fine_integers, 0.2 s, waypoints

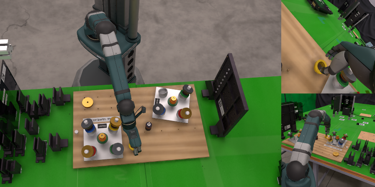R 433 615 64, 0 0 -100, 54 84 0, 43, tips 15 18 124, 21 77 126, 4 76 125. Base. Camera 822 881 1448, -40 -27 -88, -65 76 6
43252,61541,6416,8780,30161,60,4296,1503,1821,12448,2117,7662,12583,427,7572,12533,0,0,0

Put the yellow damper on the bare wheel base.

43812,62124,6446,8750,30202,84,2557,1503,2736,12449,2117,6686,12584,427,6746,12533,-1,0,1
